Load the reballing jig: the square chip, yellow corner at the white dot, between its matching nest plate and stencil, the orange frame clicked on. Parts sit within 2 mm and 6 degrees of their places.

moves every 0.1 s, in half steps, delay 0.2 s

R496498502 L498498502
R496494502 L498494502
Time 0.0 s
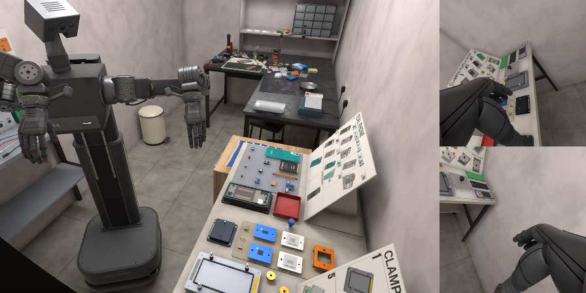C535 R386612397500600500519500402081t513490603i518589604m503590605r489590602l476588586e309543422 L482623433500600500482500598081t513510603i518411604m503410605r489410602l476412586e481613523

R498484502e502486500 L498484502e500486500
R498468502e502470500 L496468500e500468500
R498452502e502454500 L496450500e500454498
R496438502e498446500 L496436502e502446496
R496436500e498444500 L496434502e502444496
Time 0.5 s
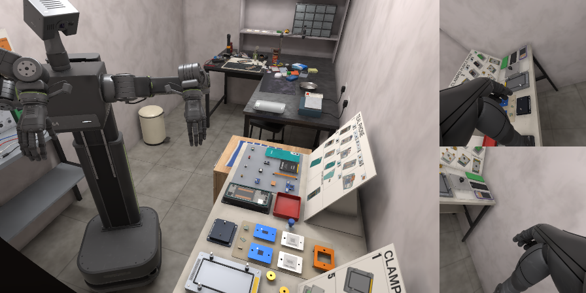C535 R386607397500600500519500402081t513490603i518589604m503590605r489590602l476588586e309539422 L482619433500600500482500598081t513510603i518411604m503410605r489410602l476412586e481609523

R496436500e500444500 L496436502e502442498
R498442502e502444500 L498442502e500444500
R498444502e502444500 L498444502e500446500
R498446502e502446500 L498444502e500446500
R496448502e502448500 L496446502e500448500
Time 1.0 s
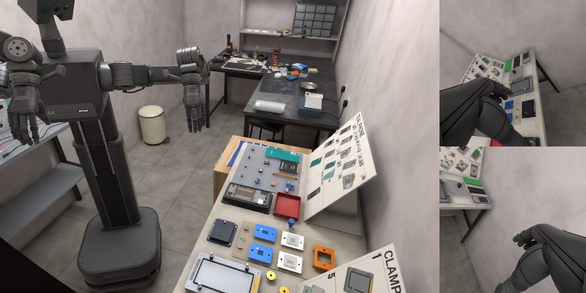C535 R386594397500600500519500402081t513490603i518589604m503590605r489590602l476588586e308527423 L482606433500600500482500598081t513510603i518411604m503410605r489410602l476412586e482597522

R496446502e502448500 L496446502e500446500
R496448502e502448500 L496448502e500448500
R496450502e502448500 L496448502e500448500
R498458502e506450497 L498458502e498450504
R498472502e506462497 L498470500e496462504
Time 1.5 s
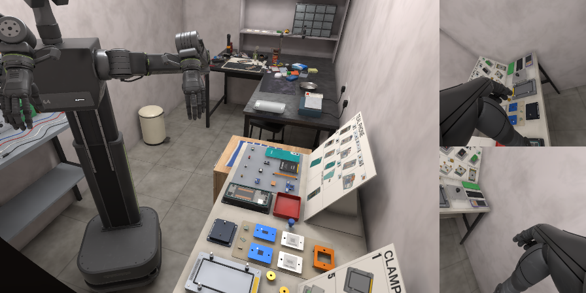C535 R386584397500600500519500402081t513490603i518589604m503590605r489590602l476588586e308516423 L482595433500600500482500598081t513510603i518411604m503410605r489410602l476412586e482586523

hold
hold
hold
L496498502
B501500502
B503500507
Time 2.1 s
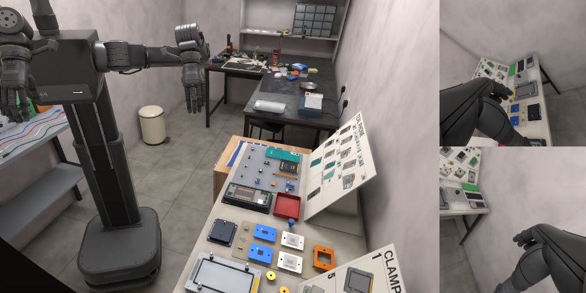C535 R386580397500600500519500402081t513490603i518589604m503590605r489590602l476588586e309511422 L482592433500600500482500598081t513510603i518411604m503410605r489410602l476412586e481581523

B505500513
B508500520
B511501528
B514501535
R498498500 B517501540
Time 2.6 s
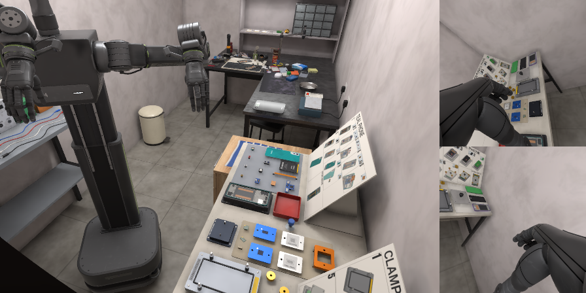C535 R392580396500600500524500403081t513490603i518589604m503590605r489590602l476588586e314511416 L486592438500600500476500597081t513510603i518411604m503410605r489410602l476412586e480581527

B519501546
B521502552
B523502558
B526503563
B528503568
